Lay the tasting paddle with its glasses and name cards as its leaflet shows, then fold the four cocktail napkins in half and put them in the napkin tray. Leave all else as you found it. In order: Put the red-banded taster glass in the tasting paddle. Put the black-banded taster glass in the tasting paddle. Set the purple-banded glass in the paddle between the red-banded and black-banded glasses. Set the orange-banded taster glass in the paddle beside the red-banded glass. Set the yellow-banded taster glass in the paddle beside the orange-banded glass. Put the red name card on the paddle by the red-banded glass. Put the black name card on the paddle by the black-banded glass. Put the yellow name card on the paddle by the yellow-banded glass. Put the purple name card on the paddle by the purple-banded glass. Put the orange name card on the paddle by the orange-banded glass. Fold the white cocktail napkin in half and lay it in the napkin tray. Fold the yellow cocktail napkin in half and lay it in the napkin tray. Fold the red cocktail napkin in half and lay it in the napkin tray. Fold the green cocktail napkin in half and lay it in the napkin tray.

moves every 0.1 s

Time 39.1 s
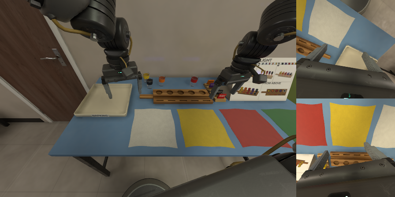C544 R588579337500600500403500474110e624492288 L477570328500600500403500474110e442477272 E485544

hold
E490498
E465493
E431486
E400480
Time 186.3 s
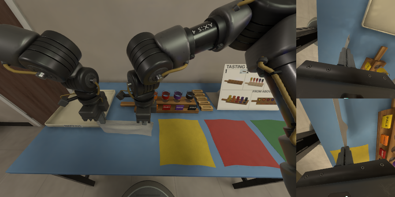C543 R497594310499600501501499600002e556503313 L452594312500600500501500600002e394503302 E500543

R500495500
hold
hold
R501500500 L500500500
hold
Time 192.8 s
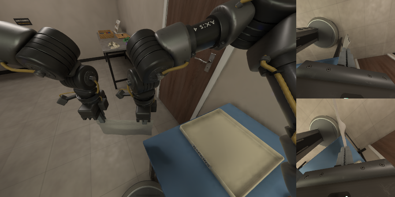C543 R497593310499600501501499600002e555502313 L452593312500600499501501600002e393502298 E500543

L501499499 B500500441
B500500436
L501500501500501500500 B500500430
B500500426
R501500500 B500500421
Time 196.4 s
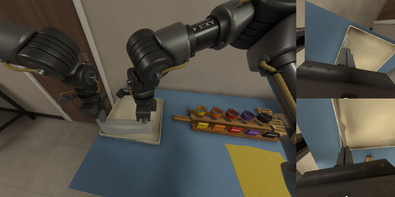C543 R497593312500600502502498600002e557503313 L452592314501600500502500600002e394503301 E500543

R506498525502503500500 L505499527502503500500
R506498531503504500500 L506499533503504500500
R507498534503505499500 L507498536504504500500
R507498532503505499500 L507498536504504500500
R507498532504505499500 L507497535504504500500e515499507
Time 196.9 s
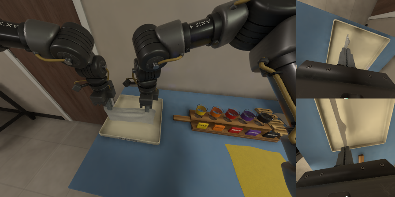C543 R501592328500600506509494599002e559503313 L456592331501600505509495600002e399504305 E500543

R506498533504505500500 L507498536504504500500e516499507
R506499533504504500500 L507498536504504500500
R506500533504504500500 L507499536504504500500
R506501534504502499500 L507500537504503500500
R506502533504501499500 L507501536504502500500
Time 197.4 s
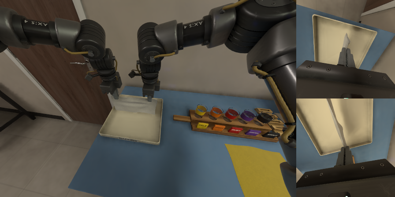C543 R503592344502599511515489598002e558505314 L459591348501600510515490598002e407506310 E500543

R505503533504500499500 L506503536505501499500
R505504533505500500500 L506504536505500499500
R505504533505500500500 L506505536505500499500e516506508
R506504533505500499500 L507505537505500499500
R506504533505500499500 L507504536506500499500
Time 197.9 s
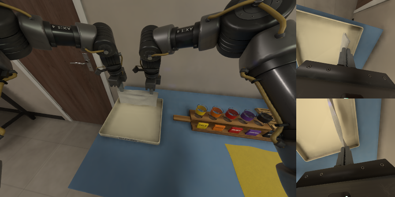C543 R506594363503598519515481597002e555509316 L462594368503598518515482597002e415509314 E500543

R505504533505500499500 L506504535506500499500
R504504530504500500500 L505504533505500499500
R504503526503500500500 L505504529504500500500
R504502521503500500500 L504503522503500500500
R503502515503500499500 L503501516503500500500
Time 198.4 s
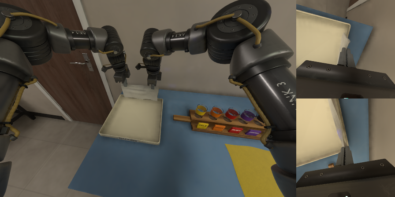C543 R509595376503597524515476596002e551513318 L465596382504597524515476596002e423514318 E500543

L501500509
R499499502
R500499500
hold
hold
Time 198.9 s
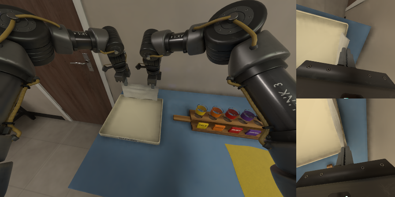C543 R509596378504597526515474595002e550514318 L465596385504597525515474595002e424515319 E500543

hold
hold
hold
hold
hold
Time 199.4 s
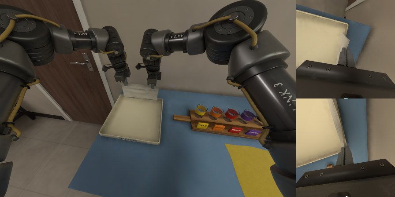C543 R509596378504597526515474595002e550514318 L465596385504597525515474595002e425515319 E500543

hold
hold
hold
hold
R500504499 L500504499
